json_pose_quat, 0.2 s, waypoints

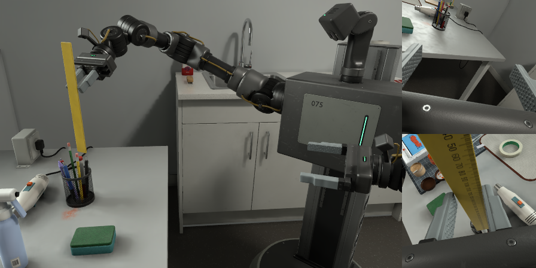R 635 -561 341, 82 24 -52, 28 -96 -1, 33. L 420 28 226, 24 -97 -7, -95 -25 21, 110. Camera 1045 213 528, -72 -58 -37, -63 77 2
{"right": {"position": [0.635, -0.561, 0.341], "rotation": [0.073, -0.862, -0.122, -0.486], "gripper": 0.033}, "left": {"position": [0.420, 0.028, 0.226], "rotation": [0.474, 0.619, -0.390, 0.490], "gripper": 0.110}}

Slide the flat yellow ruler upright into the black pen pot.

{"right": {"position": [0.637, -0.560, 0.316], "gripper": 0.000}, "left": {"rotation": [0.474, 0.619, -0.389, 0.490]}}
